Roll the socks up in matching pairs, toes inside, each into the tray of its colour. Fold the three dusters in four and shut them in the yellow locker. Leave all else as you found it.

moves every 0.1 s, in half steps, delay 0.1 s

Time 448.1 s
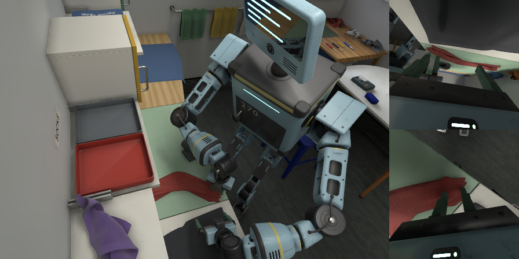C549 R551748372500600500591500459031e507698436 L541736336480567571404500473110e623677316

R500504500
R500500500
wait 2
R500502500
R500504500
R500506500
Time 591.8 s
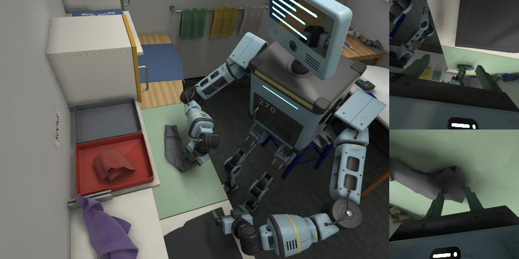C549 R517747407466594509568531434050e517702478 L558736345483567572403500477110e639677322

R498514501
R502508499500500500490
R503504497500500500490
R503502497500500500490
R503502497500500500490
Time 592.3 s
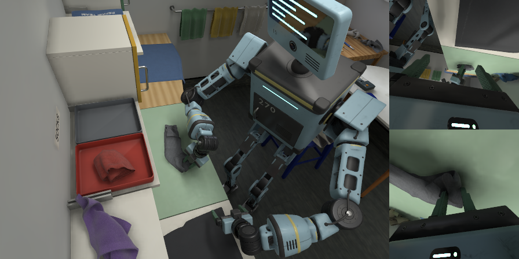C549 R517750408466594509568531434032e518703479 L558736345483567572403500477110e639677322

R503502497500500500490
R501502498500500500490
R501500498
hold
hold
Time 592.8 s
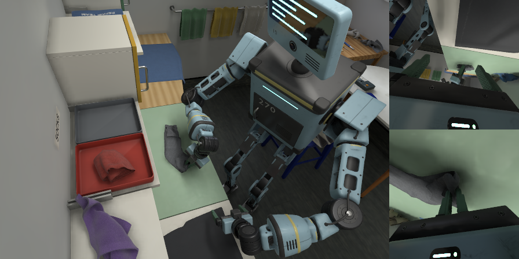C549 R518751407466594509568531434012e518703478 L558736345483567572403500477110e639677322

R500500500500500500497
hold
R500500500500500500497
hold
R502502499
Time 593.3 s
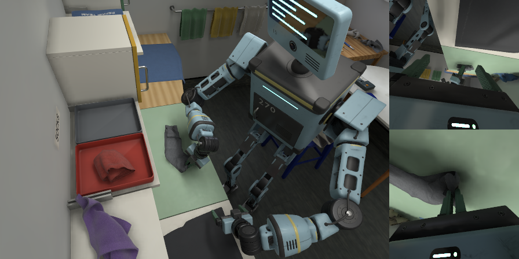C549 R518751407466594509568531434007e518703478 L558736345483567572403500477110e639677322

hold
hold
R500500500
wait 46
R500500500498500499500
R501496498491500492500
R505492496485500484500
R505484496480500481500e489494534
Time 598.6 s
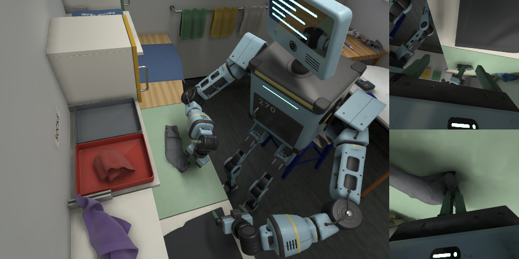C549 R518750407469595506569527433007e518703479 L558736345483567572403500477110e639677322

R503480495480500481500
R503480495480500481500
R503484497482500480500
R502488499479500477500
R501492502476500476500
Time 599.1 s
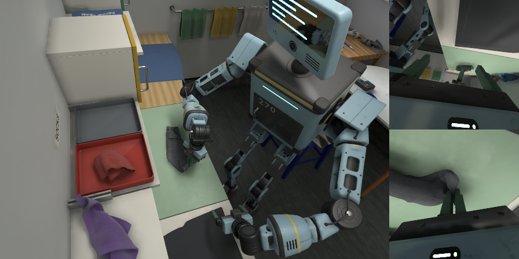C549 R519745405489598487571499430007e516702488 L558736345483567572403500477110e639677322

R497494505476500476500
R495492506476500476500
R492492507476502476500
R490494509476502476500
R491494511474502476500
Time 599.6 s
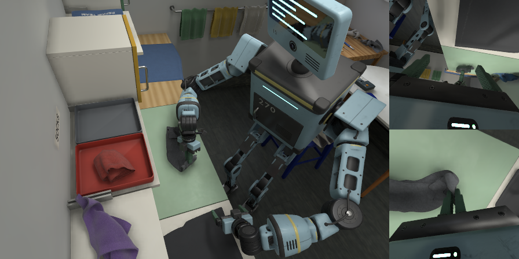C549 R518743407511593465567467433006e517702502 L558736345483567572403500477110e639677322

R491494511474500476500
R490496509476500476500
R490498509477500473500
R490502509477498473500
R490506509476498474500
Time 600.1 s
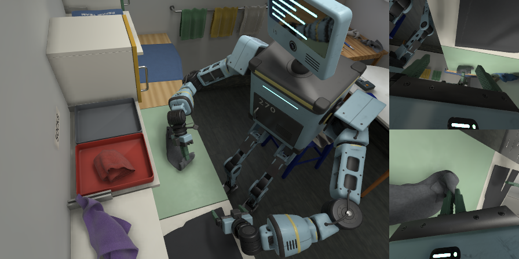C549 R515742410529579447556440443006e520701514 L558736345483567572403500477110e639677322

R491508511476500474500
R491510511477500473500
R489512512477498473500
R489512512478498475500
R494508508485500486500
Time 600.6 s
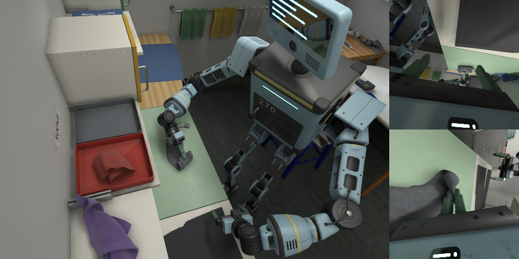C549 R512745413549553431537416461006e525705517 L558736345483567572403500477110e639677322

hold
hold
hold
hold
R500498500
R498488501501498498500
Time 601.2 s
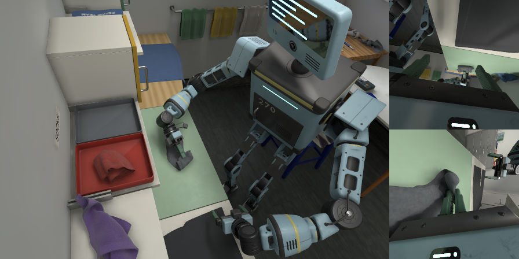C549 R512746414551548428533412465006e526707516 L558736345483567572403500477110e639677322

R499478502501496498500
R497480503502496499500
R495488504500494500500
R492498507500494500500
R490508507502496501500
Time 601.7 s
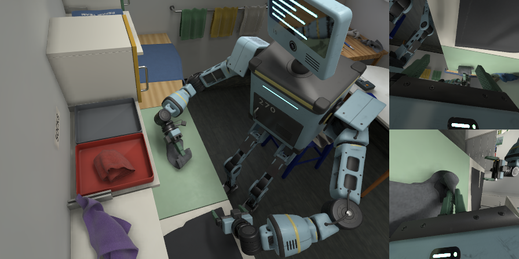C549 R511742415554548431534412465006e524705516 L558736345483567572403500477110e639677322

R486516508
R482520510501498502500
R486518508503498503500
R489512505503498503505
R495506504
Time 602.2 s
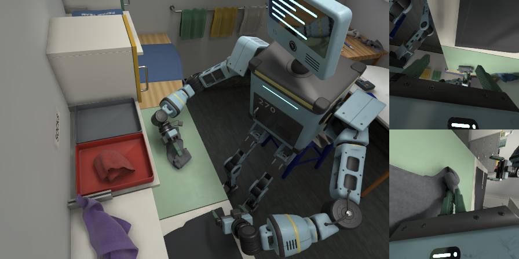C549 R507746417555550433536414465006e523705514 L558736345483567572403500477110e639677322

hold
R500500500
R500500500500498500509
hold
R499498502501500502504
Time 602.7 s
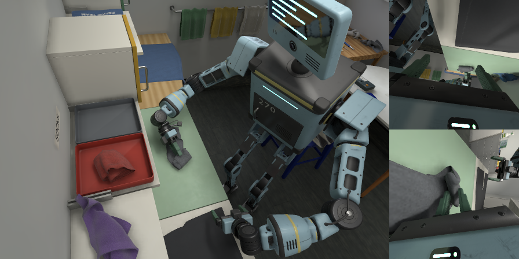C549 R507747417555551434537414465020e523705514 L558736345483567572403500477110e639677322

R493494511502504506500
R487490519505506511504
R485488521506508513500e493478533
R485486519506508513503e492474536
R491488513511508517500e492476529
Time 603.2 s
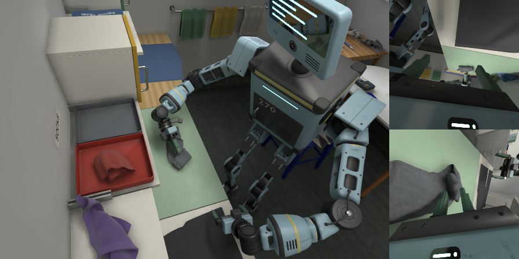C549 R504744421547558434542419459031e522701519 L558736345483567572403500477110e639677322

R499490504517508522503e490476524
R508490498519508523500
R512490497519508523503
R513490496518508524500
R517490495518508524504
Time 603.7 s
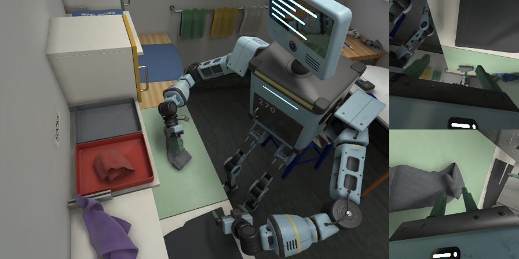C549 R504741421528576442554437444037e519695525 L558736345483567572403500477110e639677322

R519492494519508522500
R519492492519510523503
R516494491518510524500
R514496492519508523500
R512500492525506520500
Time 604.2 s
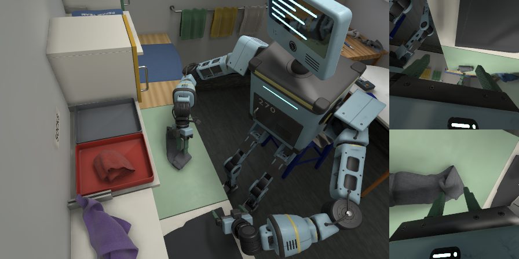C549 R509739420507588453560459431044e517694522 L558736345483567572403500477110e639677322

R510500493528506519505
R510500491532506518500
R511502488532506518503
R511502486532504518500
R511500486530504516500
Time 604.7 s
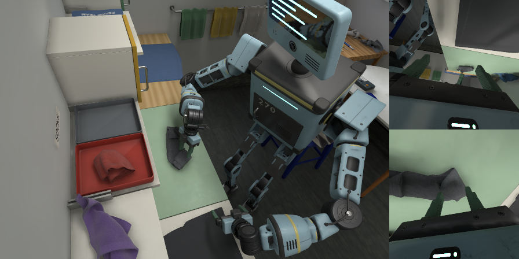C549 R512739417486597482560494421052e515699505 L558736345483567572403500477110e639677322

R507498489520504511500
hold
hold
R499500502
hold
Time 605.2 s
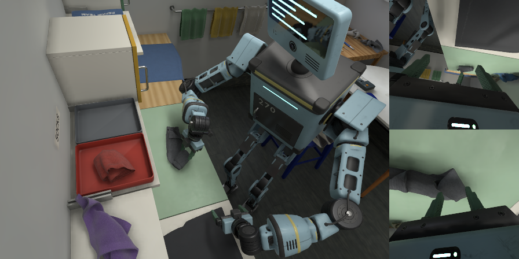C549 R514739415479598494559507419052e515700494 L558736345483567572403500477110e639677322

hold
R495502497508496506503
R492506494517492514505
R492508494520490517500
R491508497520490517503
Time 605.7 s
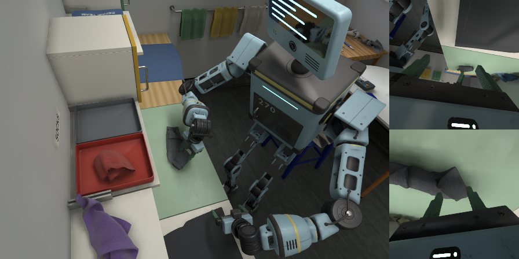C549 R513740414473596500561518423057e514700491 L558736345483567572403500477110e639677322

R491508498520490517500
R492510500517490516500
R496516501511494509500
R496522501
R497526503e501500504
